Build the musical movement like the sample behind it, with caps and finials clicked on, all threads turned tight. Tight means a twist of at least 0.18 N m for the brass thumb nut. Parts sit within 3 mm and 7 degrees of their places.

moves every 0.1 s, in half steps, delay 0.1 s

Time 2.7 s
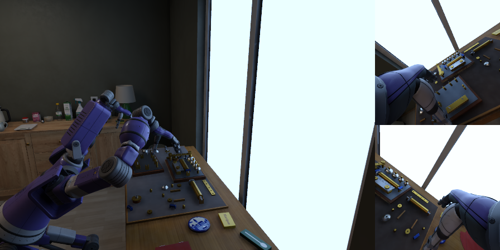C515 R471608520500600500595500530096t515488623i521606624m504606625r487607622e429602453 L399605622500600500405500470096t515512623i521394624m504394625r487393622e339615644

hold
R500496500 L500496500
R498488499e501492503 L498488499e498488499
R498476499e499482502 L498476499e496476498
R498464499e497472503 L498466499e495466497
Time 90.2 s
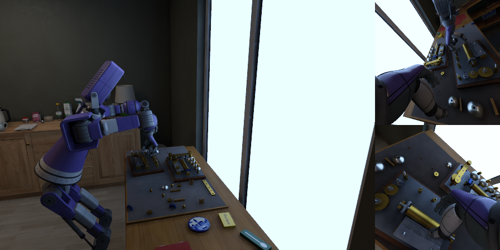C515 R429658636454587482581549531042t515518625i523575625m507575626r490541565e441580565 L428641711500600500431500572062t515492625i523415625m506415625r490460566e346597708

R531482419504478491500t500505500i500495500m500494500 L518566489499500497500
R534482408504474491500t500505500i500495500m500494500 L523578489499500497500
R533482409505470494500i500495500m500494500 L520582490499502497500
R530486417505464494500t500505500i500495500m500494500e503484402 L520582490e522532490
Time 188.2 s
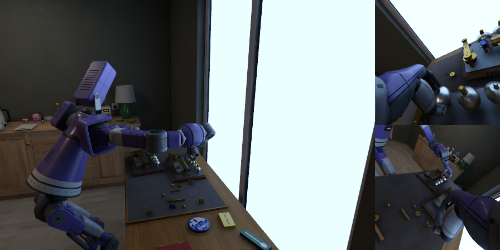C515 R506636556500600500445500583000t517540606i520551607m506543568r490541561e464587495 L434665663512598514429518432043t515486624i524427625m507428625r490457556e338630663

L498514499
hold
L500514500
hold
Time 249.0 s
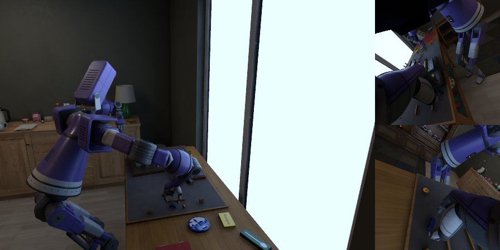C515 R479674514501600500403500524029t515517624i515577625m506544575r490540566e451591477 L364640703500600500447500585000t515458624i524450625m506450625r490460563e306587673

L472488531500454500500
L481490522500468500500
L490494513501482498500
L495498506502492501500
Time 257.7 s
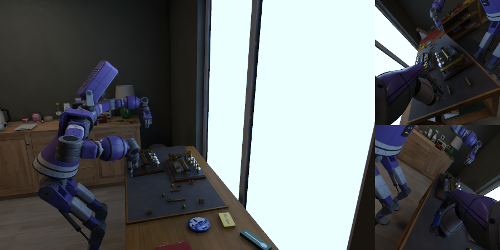C515 R420653553499600499488501599016t516525624i515568625m507545562r490543556e377589479 L415636730500600500460500592000t515459624i523450625m506450625r490459561e343587725

R495496606501538498500
R497498602501538498500e574512534
R496500604503538499500e587512549
R497498607501538498500
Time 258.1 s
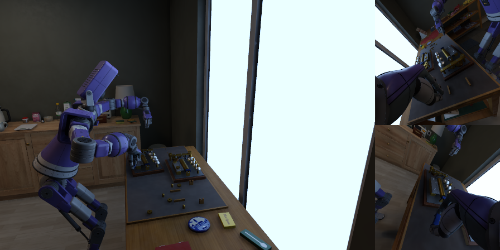C515 R419653575500600499517501599016t516525624i515568625m507545562r490543556e390592484 L415636730500600500460500592000t515459624i523450625m506450625r490459561e343587725

R495500606501538498500
R497502607503538499500
R498504605503538499500
R496504604501540498500
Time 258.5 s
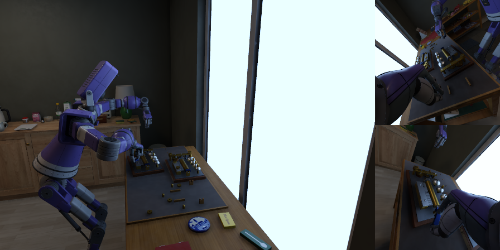C515 R418653598500600499543501590016t516525624i515568625m507545562r490543556e412598501 L416636730500600500460500592000t515459624i523450625m506450625r490459561e343587725

R495504606500540500500e571536643
R495506606500540500500e555530649
R497506602501538498500e534530646
R494508603501538498500e519530645
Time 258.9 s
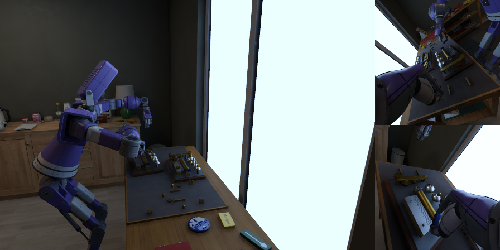C515 R417654621499600500568501574016t516525624i515568625m507545562r490543556e427606532 L416636730500600500460500592000t515459624i523450625m506450625r490459561e343586725

R494510603500538500500t500514497e504526645
R494512603500536500500e489522638
R495514597501534498500e478520624
R496518584501530498500e470518603
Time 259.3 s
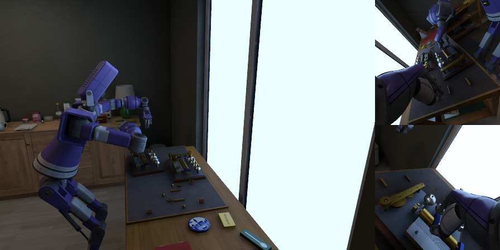C515 R416656644499600500586501552016t515525624i515567625m507545562r490543556e429612563 L415637730500600500460500592000t515459624i523450625m506450625r490459561e343587725

R497526563500524500500e472518575
R498530543501516498500e477516549
R499528522501508498500e485512522
R500520509
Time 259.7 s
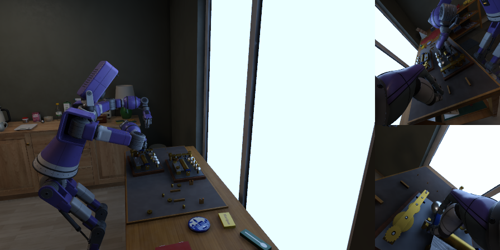C515 R416661659500600500594500535016t515525624i515567625m507545562r490543556e423616580 L415637730500600500460500592000t515459624i523450625m506450625r490459561e343587725

R500512500
hold
hold
hold
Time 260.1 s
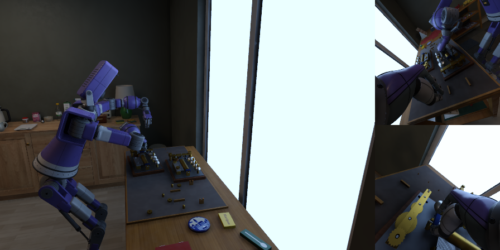C515 R416664660500600500594500534016t515525624i515567625m507545562r490543556e422617581 L416637730500600500460500592000t515459624i523450625m506450625r490459561e343587725

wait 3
R501502503497500501500
R501506503
R501510503497502501500
R501512503
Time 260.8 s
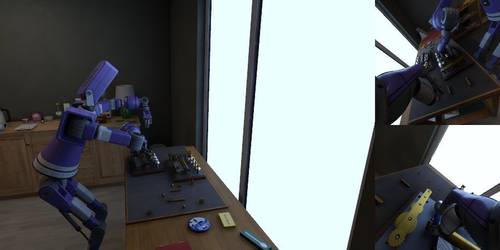C515 R416664660500600499594500534016t515525624i515567625m507545562r490543556e422617582 L415636730500600500460500592000t515459624i523450625m506450625r490459561e343587725

R501510503498500499500
R500508500
hold
hold
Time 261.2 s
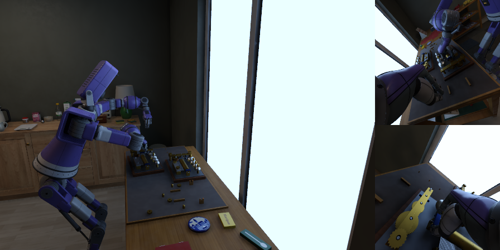C515 R416667660500600498594501533016t515525624i515567625m507545562r490543556e421618583 L415636730500600500460500592000t515459624i523450625m506450625r490459561e343587725

R500504500
hold
hold
R498500499
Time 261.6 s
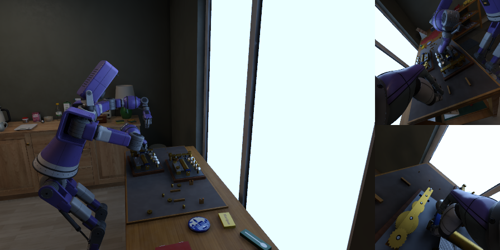C515 R416667660500600498594501533016t515525624i515568625m507545562r490543556e421618583 L415636730500600500460500592000t515459624i523450625m506450625r490459561e343587725

R498496499498502499500
R498500499
R499502502499500497500
hold
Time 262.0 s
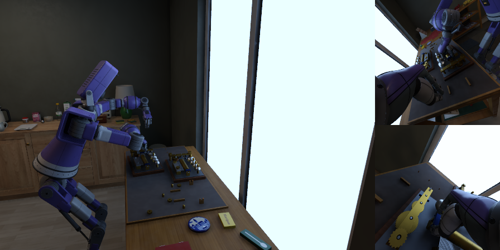C515 R416666660500600497595501532016t515525624i515568625m507545562r490543556e421618583 L415637730500600500460500592000t515459624i523450625m506450625r490459561e343587725

R502502501
hold
hold
Rt502514496
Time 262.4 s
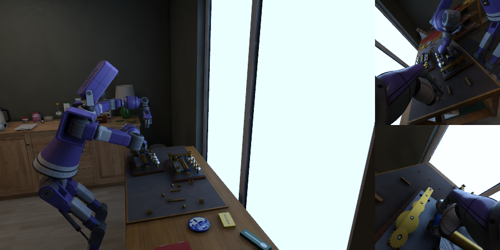C515 R416667660501600497595500533016t515525624i515567625m507545562r490543556e420618583 L415636730500600500460500592000t515459624i523450625m506450625r490459561e343587725

R499500502
hold
R497502501
R498502499
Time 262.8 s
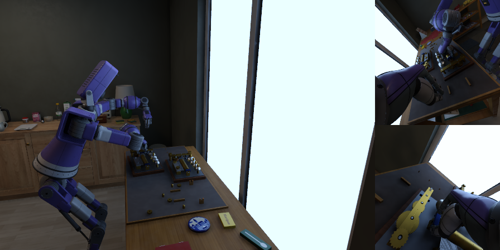C515 R416667660501600497595500532016t515525624i515567625m507545562r490543556e420618584 L415636730500600500460500592000t515459624i523450625m506450625r490459561e343587725

R499500497
R500500496
R502500496
hold
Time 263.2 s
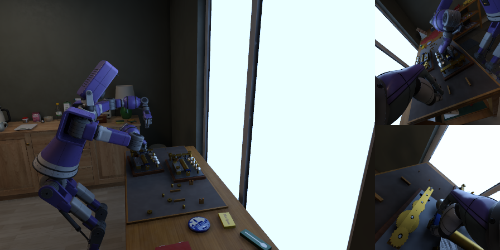C515 R416667660501600497595500532016t515525624i515568625m507545562r490543556e420618583 L416637730500600500460500592000t515459624i523450625m506450625r490459561e343587725

R502500501
R501500503
R501500503
hold
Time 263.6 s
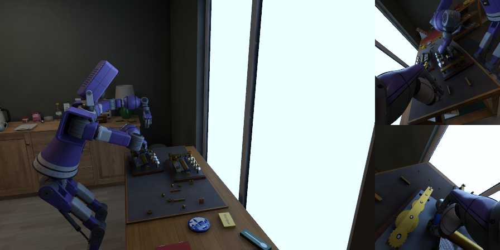C515 R416667660501600497595500533016t515525624i515567625m507545562r490543556e420618583 L415636730500600500460500592000t515459624i523450625m506450625r490459561e343587725

R499500502
hold
hold
hold
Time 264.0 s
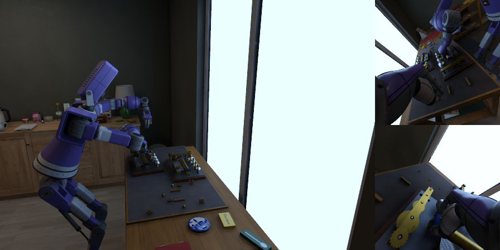C515 R416667660501600497595500533016t515525624i515567625m507545562r490543556e420618584 L415636730500600500460500592000t515459624i523450625m506450625r490459561e343587725

R500502500
R500504500
R500506500
R502504501
hold
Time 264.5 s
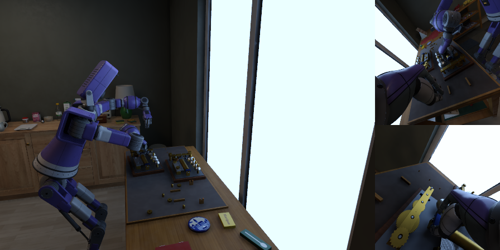C515 R416668660501600497595500533017t515525624i515567625m507545562r490543556e420618583 L415636730500600500460500592000t515459624i523450625m506450625r490459561e343587725

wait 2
Rt501508499i501494499
Rt500501500i500500501
Rt500499500i500501500
R499502502t500499500i500502500
Rt500498499i500502499
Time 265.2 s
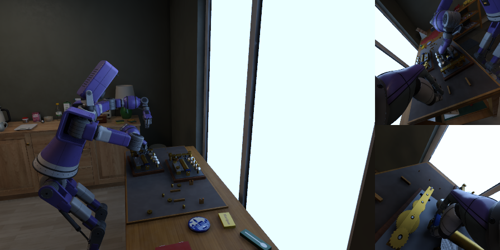C515 R416668660501600497595500532019t515522624i515568625m507545562r490543556e420618583 L415636730500600500460500592000t515459624i523450625m506450625r490459561e343587725

Rt500498500i500503500
Rt500496500i500503500
Rt500497500i500504500m500499503r500499502
Rm500499507r500498506
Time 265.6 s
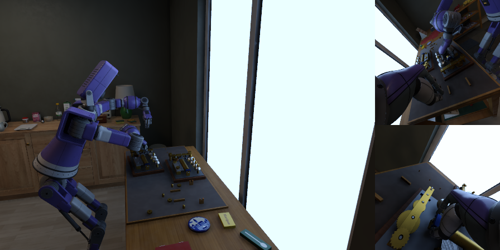C515 R416668661501600497595500533024t515519624i515572625m507545562r490543556e420619584 L415636730500600500460500592000t515459624i523450625m506450625r490459561e343587725

Ri500503500m500499509r500497507
Rr500498506
Rm499500505r500499504
Rr500500503
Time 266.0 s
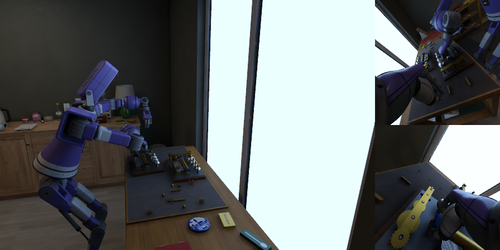C515 R416668661501600497595500533026t515518624i515575625m507544571r490540563e420619584 L415636730500600500460500592000t515459624i523450625m506450625r490459561e343587725

R500498500
R500494500m500500501
R501488498
R501482498t500504500i500496500
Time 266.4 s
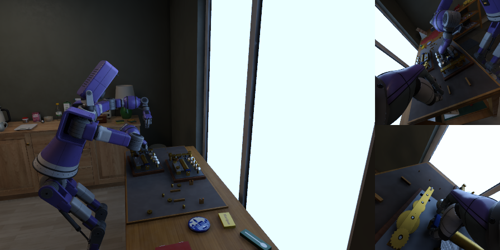C515 R416667661501600497595500533026t515518624i515575625m506543574r490540566e420618584 L415636730500600500460500592000t515459624i523450625m506450625r490459561e343587725

R500478500
R500476500502500501500i500496500
R503478499504498502500t500503500i500496500e509486495
R503488497i500496500
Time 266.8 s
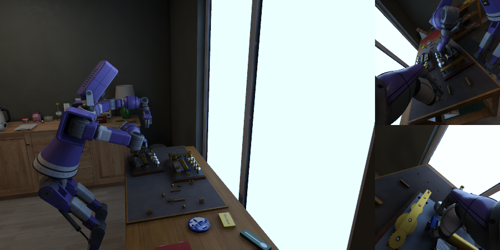C515 R416663660501600497594500533021t515522624i515572625m506543574r490540566e421617583 L415637730500600500460500592000t515459624i523450625m506450625r490459561e343587725

R501496498504498502500t500503500i500496500
R500498500i500496500
Rt500503500i499496500
Ri500496500
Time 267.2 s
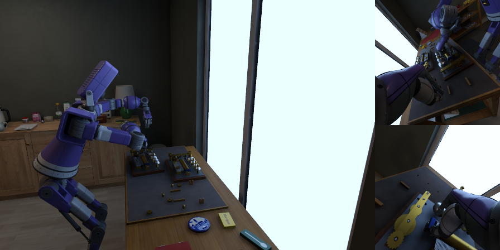C515 R416661660500600500594500534016t515525624i515567625m506543574r490540566e422616582 L415636730500600500460500592000t515459624i523450625m506450625r490459561e343587725

Rt500503500i500496500
Rt500503500i500495500
hold
Rt500503500i500495500
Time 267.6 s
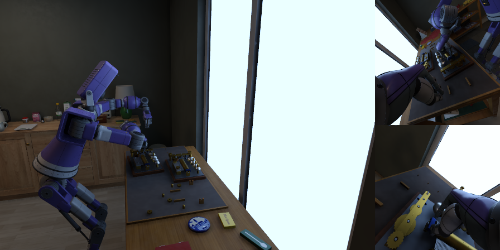C515 R416661660500600500594500534010t515528624i515562625m506543574r490540566e422616582 L415636730500600500460500592000t515459624i523450625m506450625r490459561e343587725

Rt500503500i501495500
Rt500503500i501495500
Rt500503500i501495500
Rt500503500i500495500
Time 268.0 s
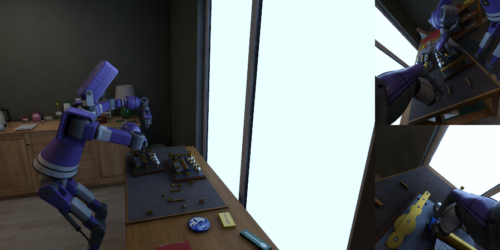C515 R416661660500600500594500534004t515531624i516557626m506543574r490540566e422616582 L415636730500600500460500592000t515459624i523450625m506450625r490459561e343587725

Rt500503501i500495500
Rt500503501i500496500
Rt500504500
Rt500506500
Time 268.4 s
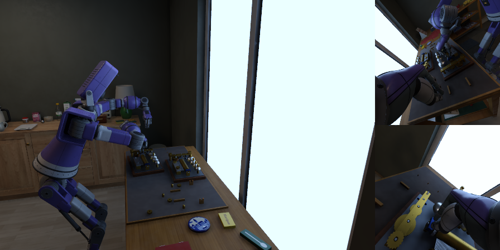C515 R416661660500600500594500534000t515534625i517552626m506543574r490540566e422616582 L415636730500600500460500592000t515459624i523450625m506450625r490459561e343587725

Rt500506500
Rt500505500
Rt500503499i501497499
Rt500507497i501492497m500500499r500500499
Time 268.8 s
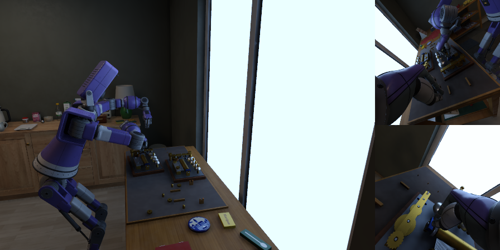C515 R416661660500600500594500534000t515539625i517551626m506543574r490540566e422616582 L415636730500600500460500592000t515459624i523450625m506450625r490459561e343587725

R501502498i501493498m500500497r500500497
R499508497502500501500t500505498i500495498
R498514499i501495499m500500497r500500497
R500518500m500500497r500501498
R500518500t501506499i501498499m500500498
